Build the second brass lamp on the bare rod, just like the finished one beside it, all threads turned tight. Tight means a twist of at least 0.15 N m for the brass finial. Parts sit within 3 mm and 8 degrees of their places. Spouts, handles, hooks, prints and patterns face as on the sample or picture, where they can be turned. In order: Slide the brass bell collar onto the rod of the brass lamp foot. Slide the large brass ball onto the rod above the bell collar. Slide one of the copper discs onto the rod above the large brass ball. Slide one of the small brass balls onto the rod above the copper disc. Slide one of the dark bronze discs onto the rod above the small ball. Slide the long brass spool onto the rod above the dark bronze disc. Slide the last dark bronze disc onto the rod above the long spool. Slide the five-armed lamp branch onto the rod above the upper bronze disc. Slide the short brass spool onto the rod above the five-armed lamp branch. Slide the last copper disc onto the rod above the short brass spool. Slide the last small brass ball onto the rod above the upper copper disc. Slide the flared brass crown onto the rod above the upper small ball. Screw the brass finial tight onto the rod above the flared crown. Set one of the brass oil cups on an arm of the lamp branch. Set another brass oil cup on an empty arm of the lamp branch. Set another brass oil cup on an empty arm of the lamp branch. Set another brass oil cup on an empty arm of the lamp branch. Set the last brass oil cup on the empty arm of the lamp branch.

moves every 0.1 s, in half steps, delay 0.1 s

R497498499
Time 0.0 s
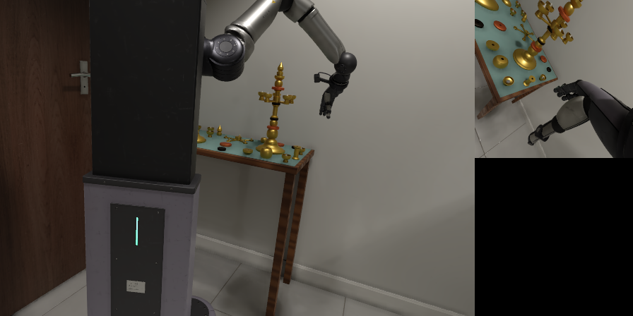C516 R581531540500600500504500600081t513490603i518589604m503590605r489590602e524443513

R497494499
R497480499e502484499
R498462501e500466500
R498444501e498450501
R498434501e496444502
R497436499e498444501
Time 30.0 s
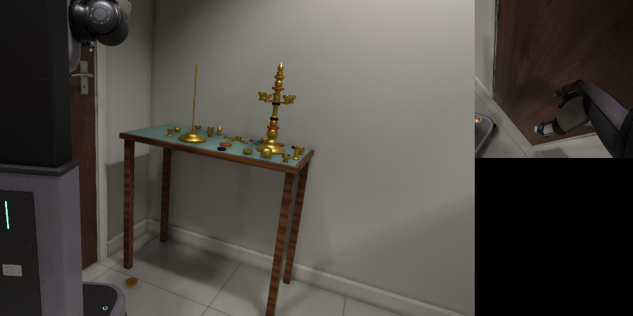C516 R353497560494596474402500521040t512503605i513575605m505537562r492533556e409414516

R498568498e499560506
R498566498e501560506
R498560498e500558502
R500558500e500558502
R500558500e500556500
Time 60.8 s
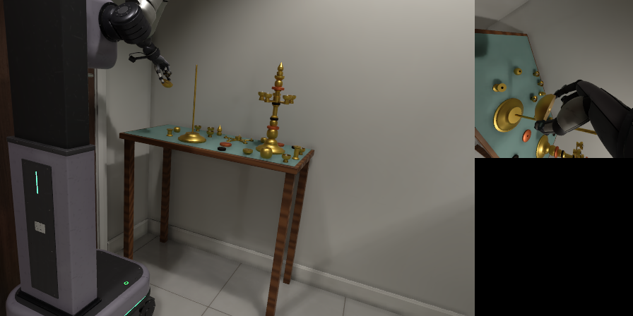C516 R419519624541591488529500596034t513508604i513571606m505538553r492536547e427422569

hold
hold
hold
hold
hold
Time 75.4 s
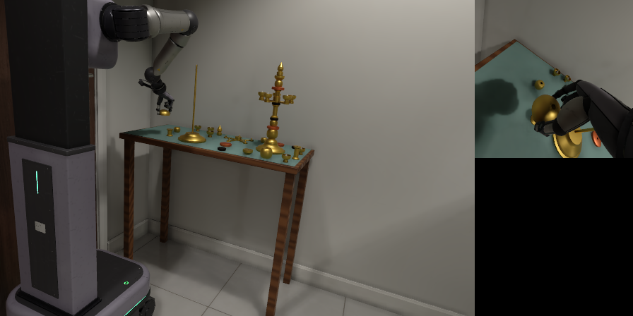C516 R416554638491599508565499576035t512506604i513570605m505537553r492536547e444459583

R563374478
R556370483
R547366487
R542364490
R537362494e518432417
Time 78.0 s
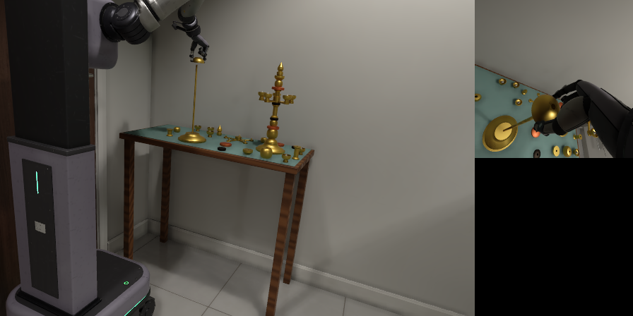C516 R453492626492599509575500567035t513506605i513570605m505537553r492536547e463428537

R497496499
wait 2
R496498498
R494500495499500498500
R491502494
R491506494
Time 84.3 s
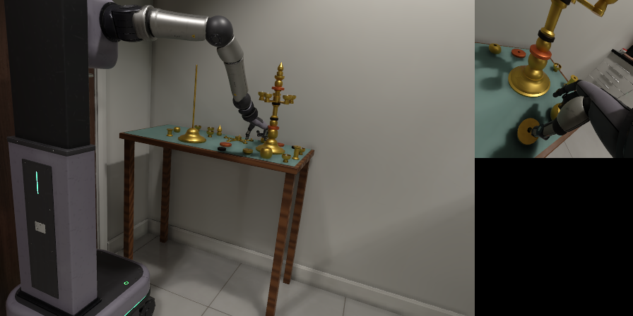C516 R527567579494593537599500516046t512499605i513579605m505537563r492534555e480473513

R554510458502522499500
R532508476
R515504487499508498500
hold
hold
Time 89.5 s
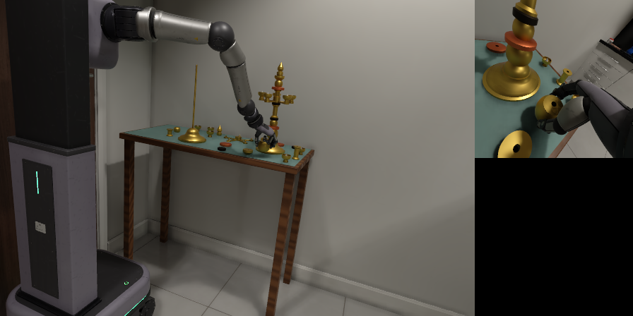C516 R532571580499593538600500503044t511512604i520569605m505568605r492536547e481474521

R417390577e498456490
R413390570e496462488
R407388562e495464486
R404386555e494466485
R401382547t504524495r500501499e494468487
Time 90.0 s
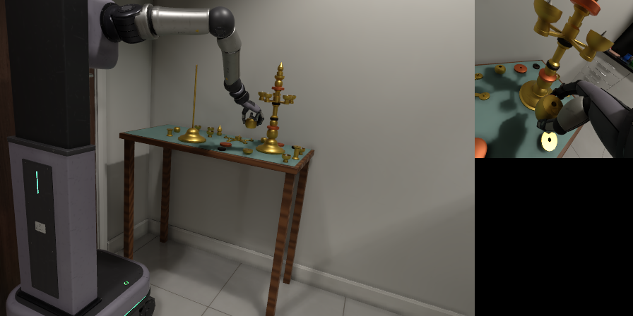C516 R516550595499593538600500503044t511512604i520569605m505568605r492536547e480465518

R402380541e493468490
R407376538e492464496
R409374537e491458504
R413372536
R414372538
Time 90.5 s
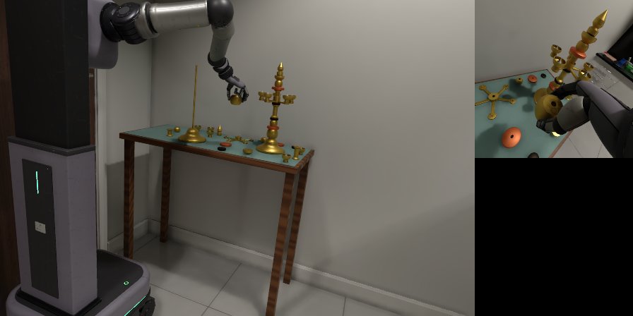C516 R498527604499593538600500503044t512511605i520569605m505568605r492537546e479457517

R418372540
R418372543
R416374544
R410378546
R401388547
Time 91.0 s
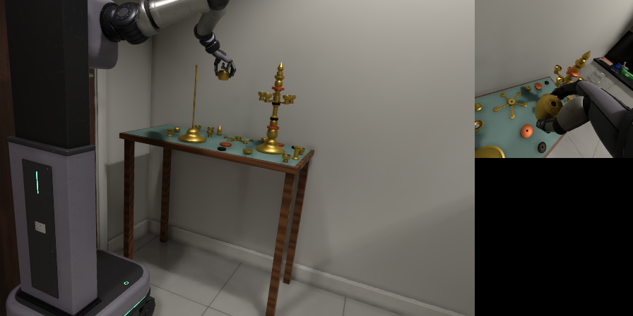C516 R482502612499593538600500503044t512511605i520569605m505568605r492537546e474443523

R391402549
R384432547
R383464542
R402496531
R429516520
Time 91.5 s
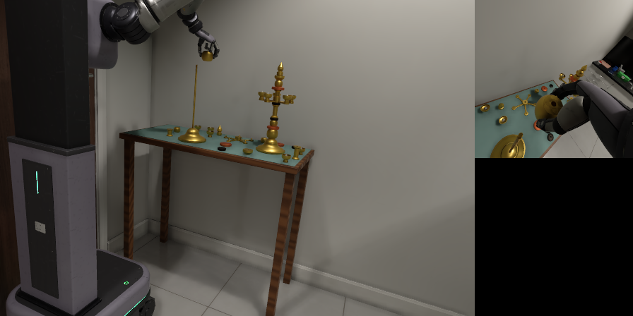C516 R461486622499593538600500503044t512511605i520569605m505568605r492537546e464429535

R458518510
hold
hold
hold
hold
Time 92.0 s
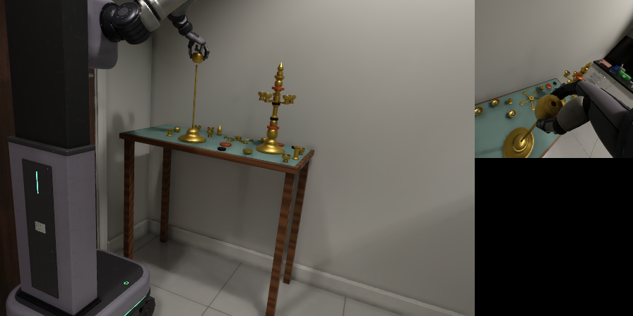C516 R452489625499593538600500503044t512511605i520569605m505568605r492537546e460427542

hold
hold
R496496498
R495494496
hold
hold
R496494498
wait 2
R496498498
R496502501
R496506501
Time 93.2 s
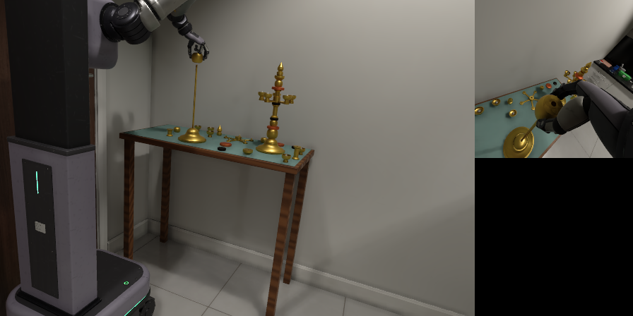C516 R452489625499593538600500503044t512511605i520569605m505568605r492537546e460427542

R496508501
R496510498
R496510498
hold
R496500498
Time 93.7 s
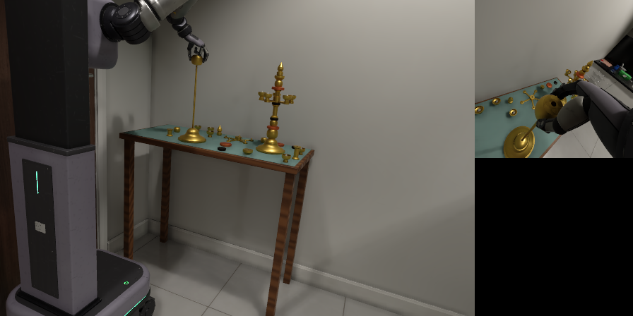C516 R452492625499593538600500503044t512511605i520569605m505568605r492537546e460428543

hold
hold
hold
R496516498
R496538498e507516517
R497562499e508524526
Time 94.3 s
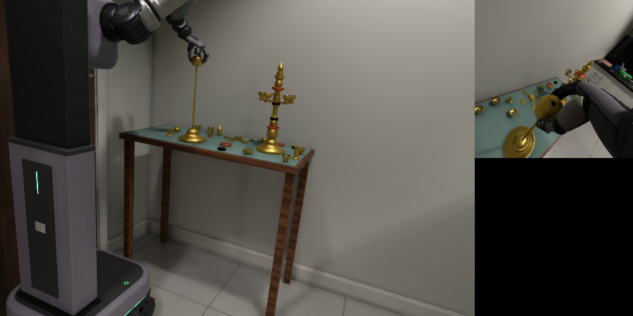C516 R452493625499593538600500503044t512511605i520569605m505568605r492537546e461428544

R499578498
R499598498
R496616498
R496632498
R496640498
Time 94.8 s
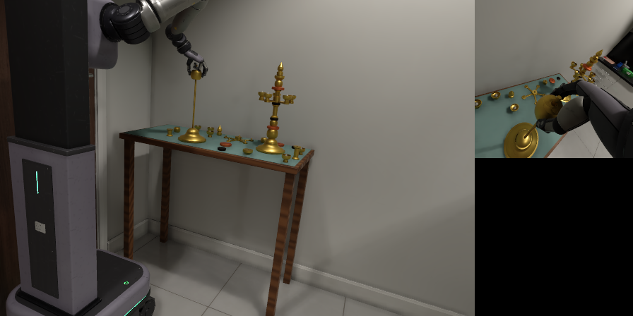C516 R452510625499593538600500503044t512511605i520569605m505568605r492537546e462434551

R496642498
R498642497e498582567
R498642497e496590564
R498642497e494594558
R498632497e488592552
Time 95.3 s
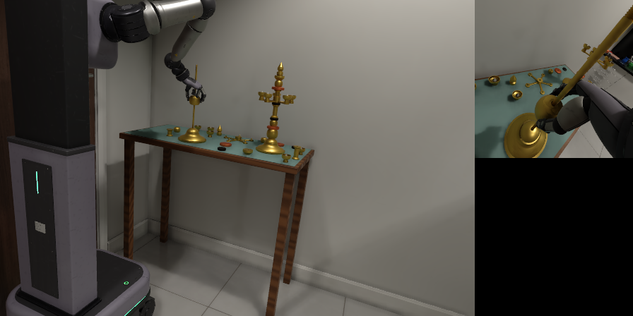C516 R452539625499593538600500503044t512511605i520568605m505568605r492537546e462448565

R498618497t501519497i499491499m501491499e485586545
R496588498t500506500i500497500m500497500e487566531
R496558498t500499500i500501500m500501500e493544517
R496530498t501498500i500502500m499502499
Rt501497500i500505500m500504500
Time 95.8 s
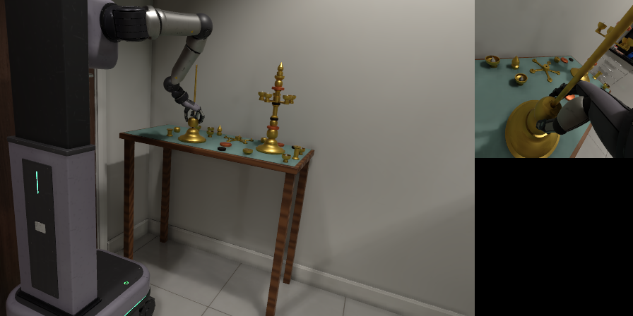C516 R452562625499593538600500503046t512510605i520568605m505569606r492537546e459463573

Rt500496500i500505500m500504500
Rt500493500i500506500m500506500r500499504
Rt500495500i500502500m500503500
Ri500501500r500499504
R499496496t500495500i500505500m500505500r500499504
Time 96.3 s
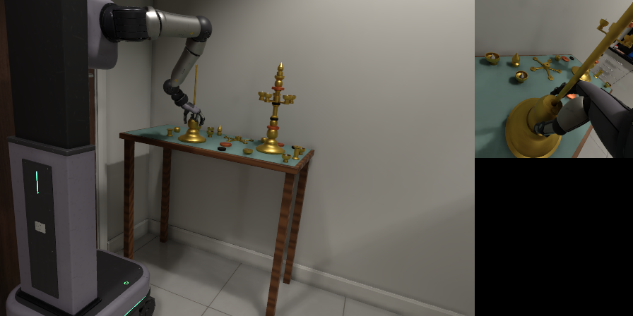C516 R452564625499593538600500503059t512504605i520575606m505575605r492536549e459465574

R508490477t500494500i500506500m500506500r500499504
R522482455r500499504
R549484434
R576488423
R599502429
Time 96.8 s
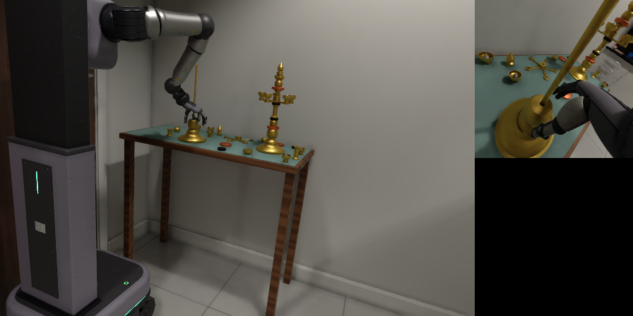C516 R455562620499593538600500503071t512497605i520581606m505581605r492534555e462463570

R615514445
R622530469
R624542489
R613552505
R597556510
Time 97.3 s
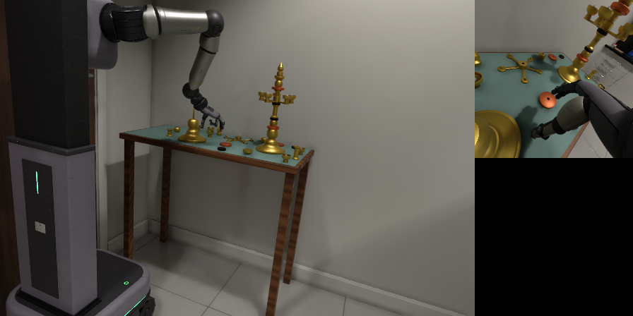C516 R477565610498593538600500503072t512497605i520581606m505581605r492534555e471462557

R571552511
R547544509
R525528507
hold
hold
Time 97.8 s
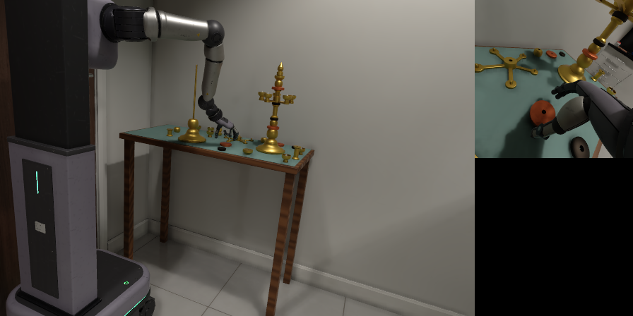C516 R492576612498593538600500503072t512497605i520581606m505581605r492534555e472470558

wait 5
R500498500
hold
hold
hold
hold
Ri499501500m500495499
Rt500497500i497504500m499477493
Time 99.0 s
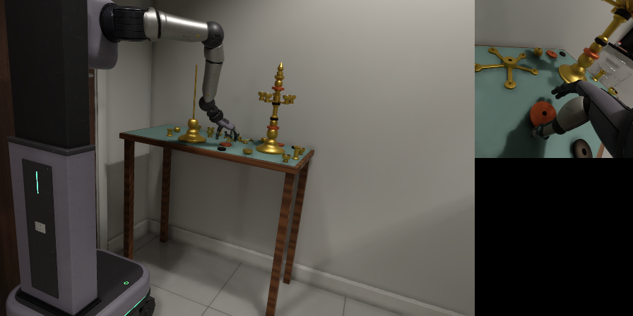C516 R493576612499593538600500503071t512497605i520581606m505581605r492534555e471471559

Rt501494499i495506499m499460475
Rt500493498i494506498m500464462
Rt500495499
Ri498502499m501494481
Rm501498494
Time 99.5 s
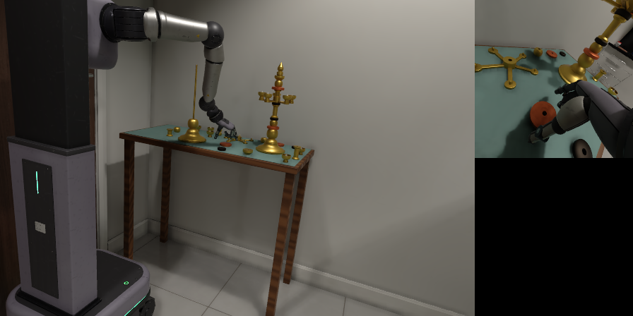C516 R493576612499593538600500503061t512490603i513588604m504538568r492534555e471471559

Rm501499496
hold
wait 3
R497508499t500510501i499490501
R497518499
R497526499
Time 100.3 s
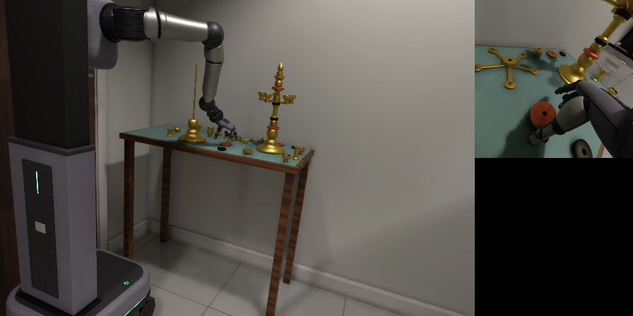C516 R493576612499593538600500503057t512491604i513586604m506536562r492534555e471471559

R497526499t500505501i500495501
R497526499t501511501i501489501m500500498r500500499
R497520499t500509500i500491500m499500500r500499500
R497514499t500510500i500490500m500500501
Rt500498500i500501500m500500501r500500501
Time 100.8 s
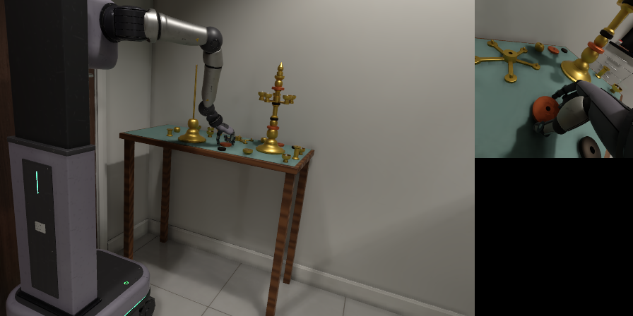C516 R493582612499593538600500503035t513506605i513571606m505536561r492534555e470476560

Rt500503500i501495500m500500499r500500499
Rt500510499i501489499m500500497r500500498
Rt500514499i501485499
Rm500500497r500500497
Rt500517498i501483498m500500497
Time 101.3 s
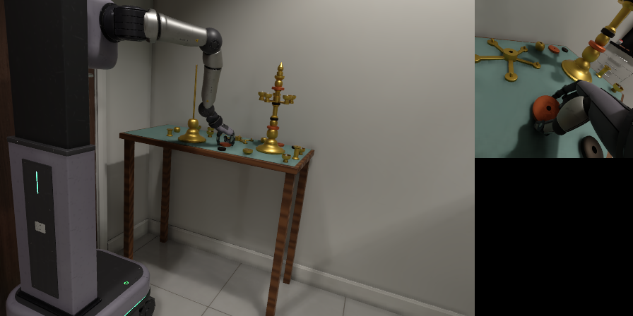C516 R493582612499593538600500503033t513507605i513569606m505536560r492533553e470476560

Rr500500498
R497496499m500500497r500500498
R496474501r500500498e508480487
R493444500
R487406502m500500498r500501498
R481376501
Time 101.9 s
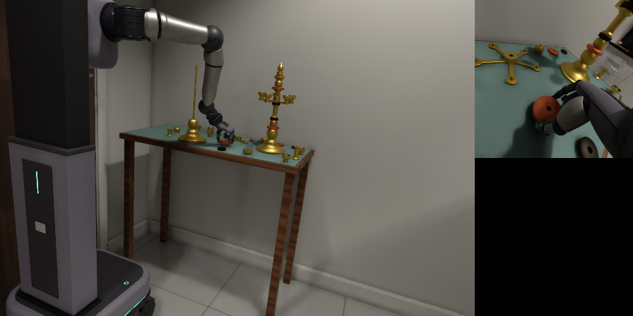C516 R492578612499593538600500503033t513508604i512569606m505536555r492534550e471474559

R475360503
R473354504m500501499r500501499
R470354506
R467354506
R466354507m500501499r500501499e479404452
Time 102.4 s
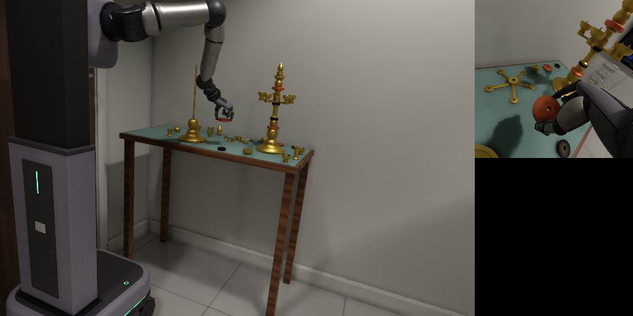C516 R488551613499593538600500503033t513508604i512569606m505537553r492535548e472454552

R464354508e473410451
R462356509e469414451
R460356509e464418455
R455358512e460424457
R451360514e458432461
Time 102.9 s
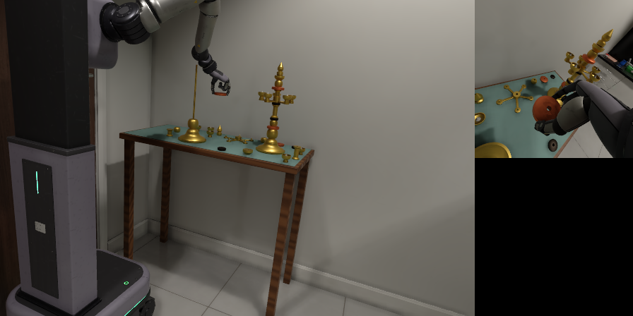C516 R481522615499593538600500503034t513508604i512569606m505538552r492536547e467435542

R445362516e456438465
R437366517e453444471
R424378521e453450484
R411394526e451456500
R401426530
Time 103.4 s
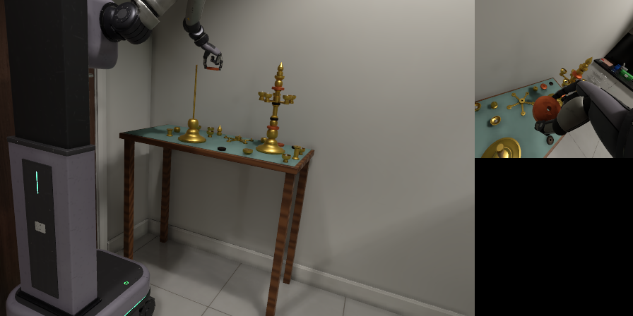C516 R469496619499593538600500503034t513508604i512569606m505538552r492536547e458422535

R400460531
R415494525
R438514519
R462516509
R482510503
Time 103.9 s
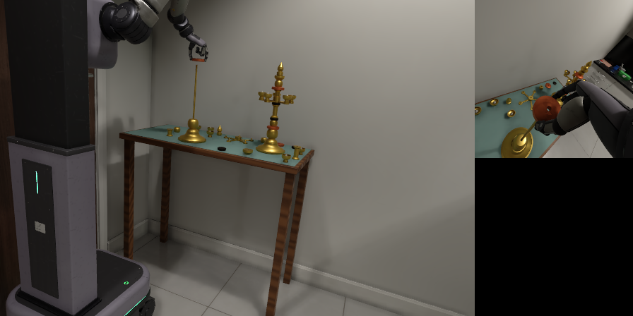C516 R453491624499593538600500503034t513508604i512569606m505538552r492536547e449417542

hold
hold
hold
R497502502
R497506502497500499500
R497512502
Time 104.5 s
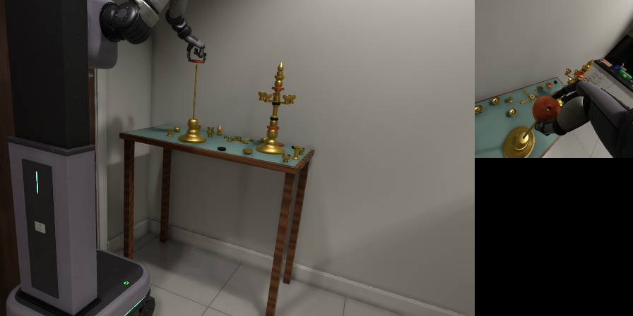C516 R452493624499593538600500503034t513508604i512569606m505538552r492536547e449417543

R497516502
R498524501
R497536499
R496566498
R497592499
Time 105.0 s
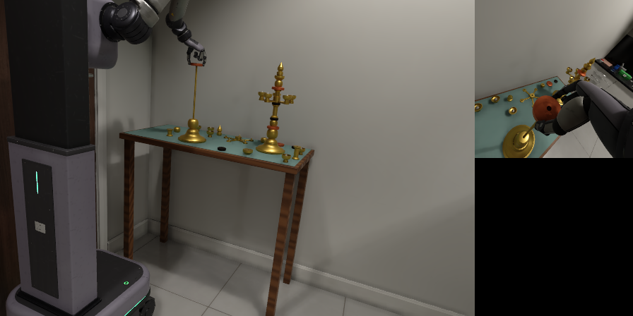C516 R452497625499593537600500503034t513508604i512569606m505538552r492536547e449418546

R497618499
R497634499
R496642498
R496646498
R496646498
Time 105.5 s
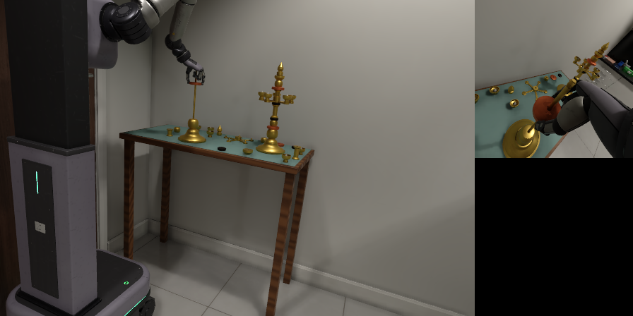C516 R452520625499593536600500503034t512508604i512569606m505538552r492536547e449426560

R496646498
R496634498
R498620497t500512499i501487498
R498590497t500504500i500496500
R498562497t500499500i500501500
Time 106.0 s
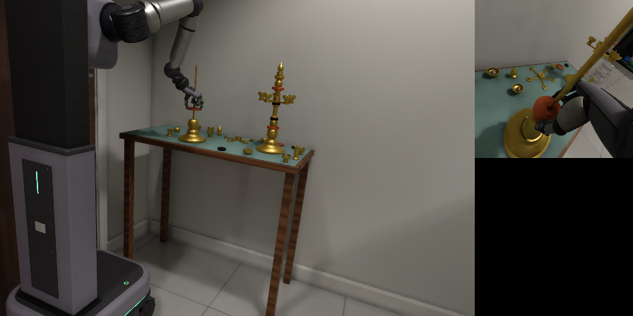C516 R452548625499593536600500503034t512508604i512569606m505538552r492536547e449445575

R496532498t500498500i500502500
R496514498t500497500i500503500
Rt500496500i500504500
Rt500496500i500505500m500499504r500499504
Rt501497500m500498506r500498505
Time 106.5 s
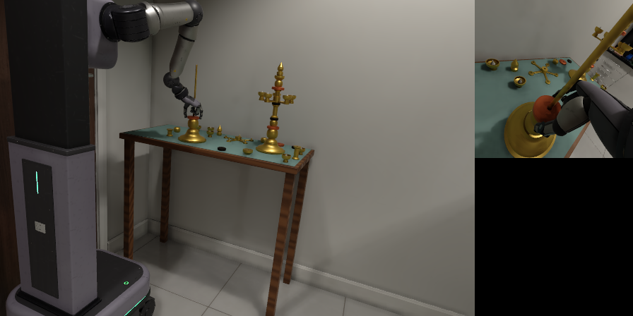C516 R452557625499593537600500503039t512504604i512573606m505538552r492536547e449452578

Rm500499507r500498506
R497496495i501501500m500500505r500499504
R492482479502496499500m500500504r500500503
R483468458502492499500r500500502
R457458445503482501500
